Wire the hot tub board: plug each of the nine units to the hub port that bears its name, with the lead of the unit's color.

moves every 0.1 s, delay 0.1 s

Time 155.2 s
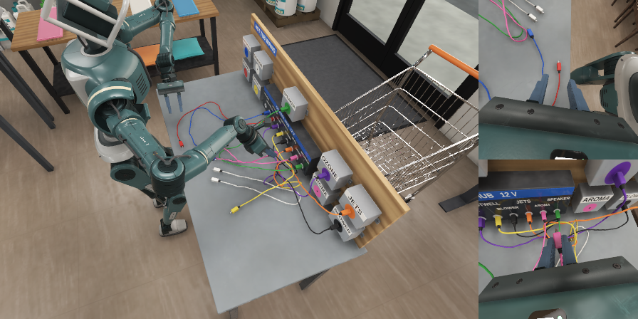C555 R541709400568573500532470410014e458649344 L433714466514576437402500478038e415656574

R555520467493500497500
R553524466496500498500
R545529465498500499500
R537534465
R526536469e514511516
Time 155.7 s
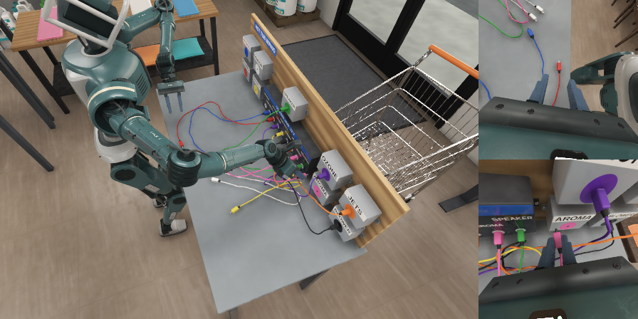C555 R564720383570571495531463413014e465651351 L433714466514576437402500478038e415656574

R516533476
R507524485
R503515492
R501507498
hold
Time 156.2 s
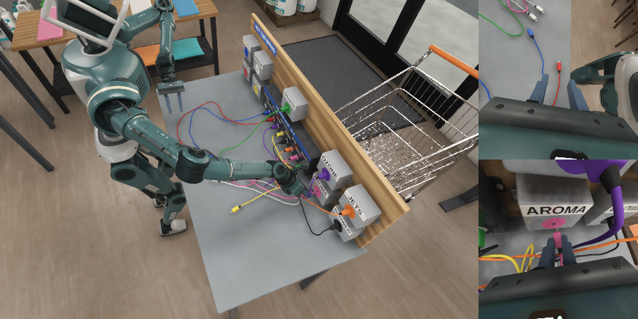C555 R570732373570571495531462413014e470656356 L433714466514576437402500478038e415656574

hold
hold
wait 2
R502501502
R505501503500499500500
R506501503
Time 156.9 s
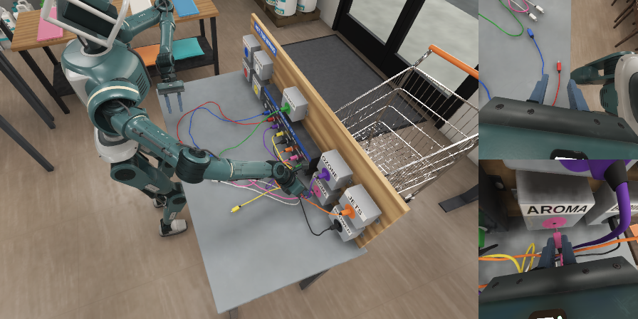C555 R571733374570571495532462413014e470657357 L432714466514576437402500478038e415656574

R506501502
R506501502
R506501502
R507501502
R508501503
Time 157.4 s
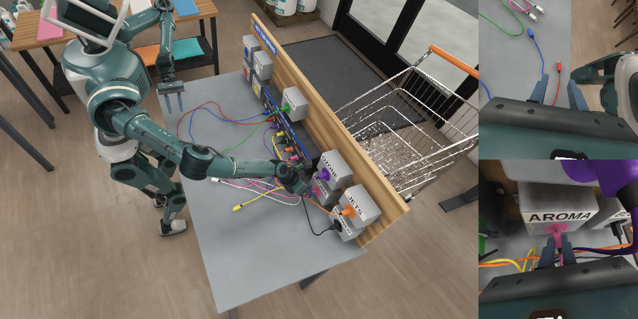C555 R574733375570571495532462413014e472657359 L432714466514576437402500478038e415655574

R510502504
R511502504
hold
R509503503
hold
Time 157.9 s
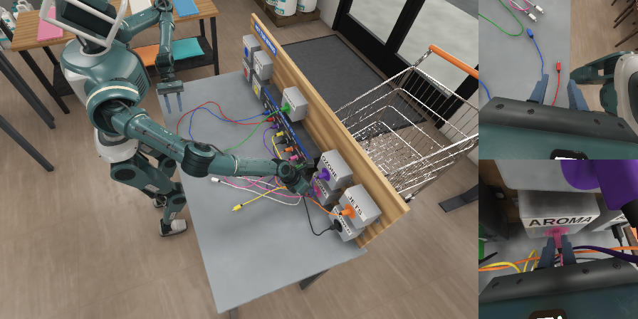C555 R576733375570571495532462413014e474658362 L432714466514576437402500479038e415656574

hold
R503501501 L502506498
R500500501501500499512 L502513496
R500500501 L503525493
R500500500500500500500 L502534490
